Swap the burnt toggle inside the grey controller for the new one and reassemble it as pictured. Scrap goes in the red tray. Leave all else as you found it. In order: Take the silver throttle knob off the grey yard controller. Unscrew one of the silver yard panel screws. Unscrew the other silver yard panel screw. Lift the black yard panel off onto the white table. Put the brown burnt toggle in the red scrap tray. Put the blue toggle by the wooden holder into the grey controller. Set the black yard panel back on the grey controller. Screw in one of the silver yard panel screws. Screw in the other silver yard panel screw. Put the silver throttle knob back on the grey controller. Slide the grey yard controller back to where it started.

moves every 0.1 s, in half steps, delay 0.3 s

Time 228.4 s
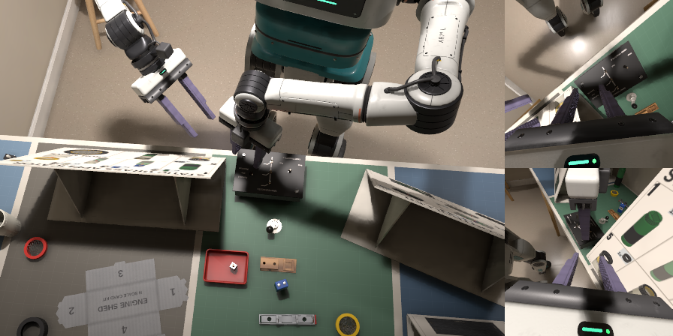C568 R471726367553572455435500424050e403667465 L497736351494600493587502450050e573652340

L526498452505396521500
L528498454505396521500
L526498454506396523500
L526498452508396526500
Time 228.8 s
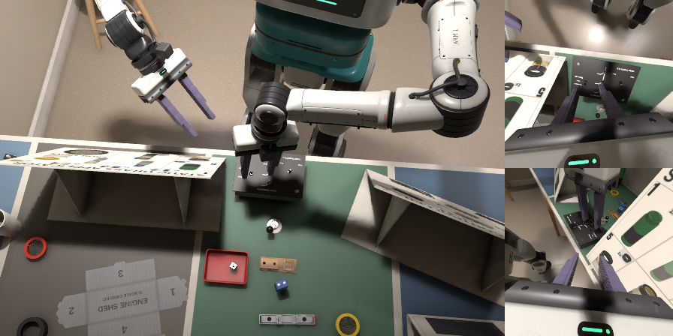C568 R471726367553572455435500424050e403667465 L503736340489599487595514527050e582650338

L526498452510398526500
L526498454512398528500e543506499
L525500456513398531500e540506500
L523502457513400531500
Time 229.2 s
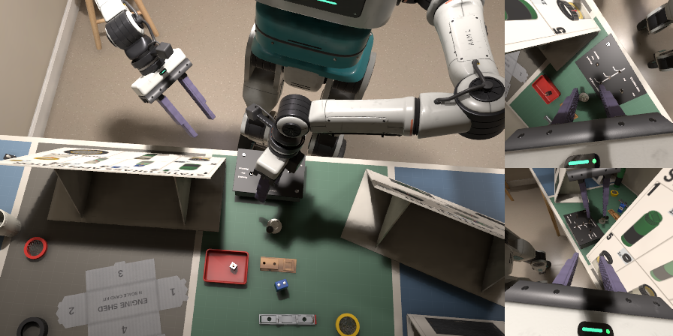C568 R471726367553572455435500424050e403667465 L509735330484597481544524586050e592651337

L517514468513406531500
L509522481512416528500
L503524492511438522500
L500520498508458515500
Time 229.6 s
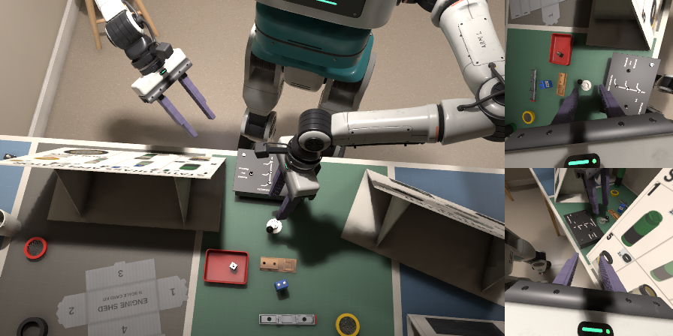C568 R471726367553572455435500424050e403667465 L514735320479595476467517593050e601653337

L500512500503478509500
L500504500
hold
hold
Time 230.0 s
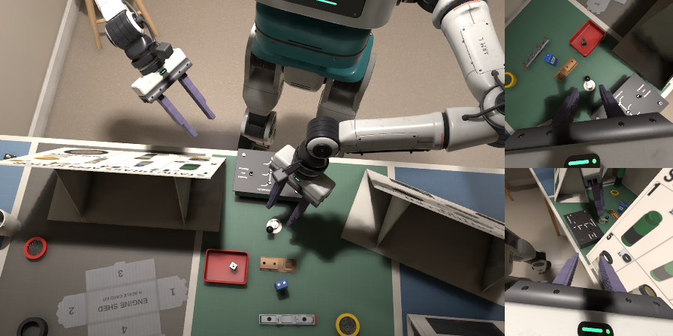C568 R471726367553572455435500424050e403667465 L515740318476593472425501566050e604659337

hold
L495516493500502498500
L490530488500504498500
L490534488500504500500
L492530489
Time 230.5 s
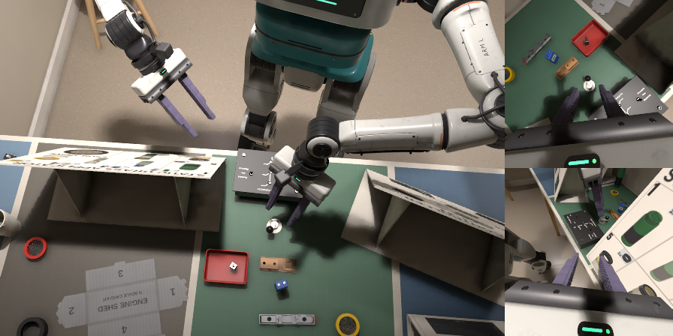C568 R471726367553572455435500424050e403667465 L515741317476593471424500564050e605659337

L491528491
L491528492
L493526493
L495522493e488508500
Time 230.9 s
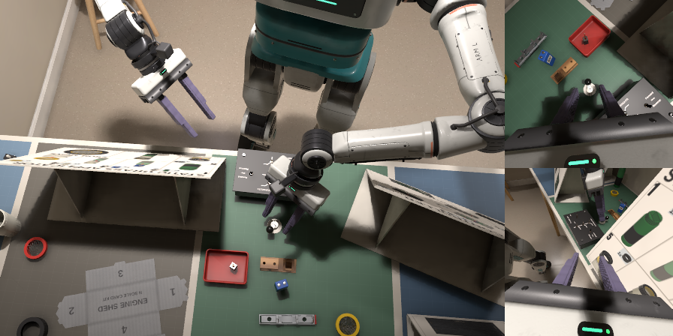C568 R471726367553572455435500424050e403667465 L513748315476593472425500566050e602663337

Re500500500 L497512495e494500499
hold
hold
L500496498500500500460
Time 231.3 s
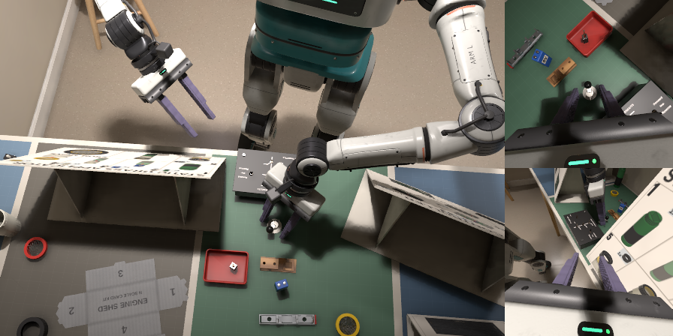C568 R471726367553572455435500424050e403666464 L512753313476593472425500566050e599666336

L500500500500502500460
L500500500500500500460
L500500500500500500500
L500500500500500500460
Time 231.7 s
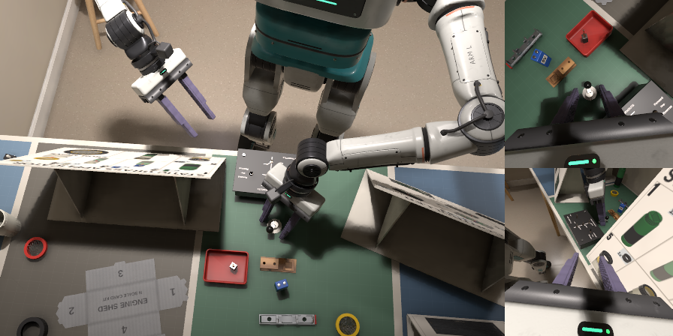C568 R471726367553572455435500424050e403667465 L512753313475593472425500566050e599666336

hold
hold
hold
L500478500
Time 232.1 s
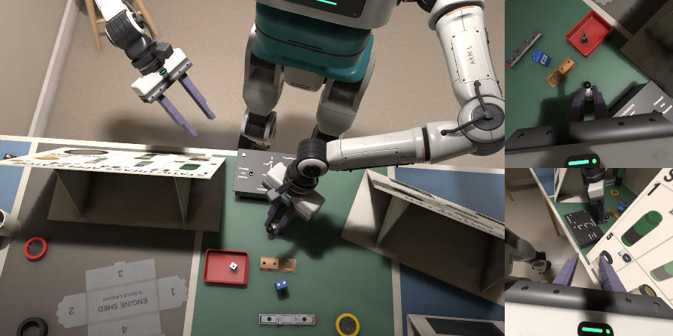C568 R471726367553572455435500424050e403667465 L512753313475593472425500566017e599666336

L500456500500502500500
L500436502500508500500
L503426509500512498500
L508430536502516498500
L517448568502520500500e531464507
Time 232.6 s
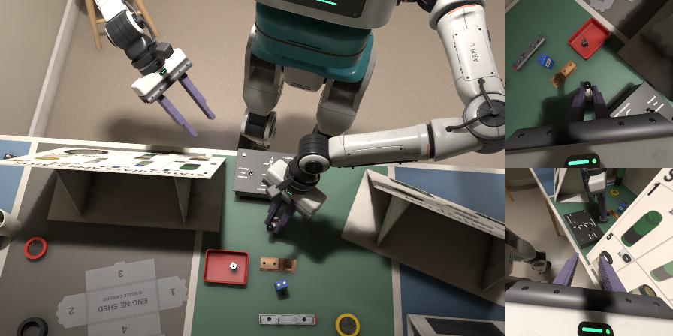C568 R471726367553572455435500424050e403667464 L512747313475593472426500567017e600664336

L526470589500520500500
L531486598500520500500
L527494594500518500500
L523500583502514500500
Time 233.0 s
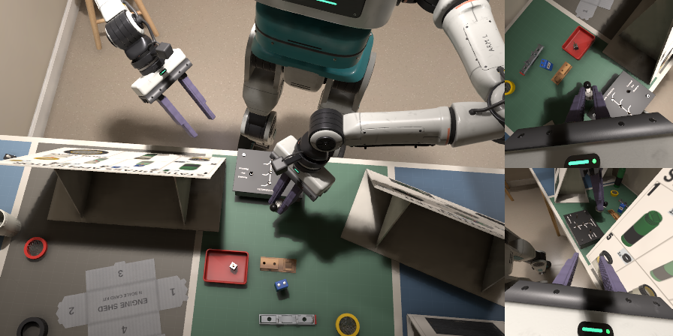C568 R471726367553572455435500424050e403667465 L513734321472593475434500575017e606656337

L515512555502510498500
L508520528
L503516509
L500506502
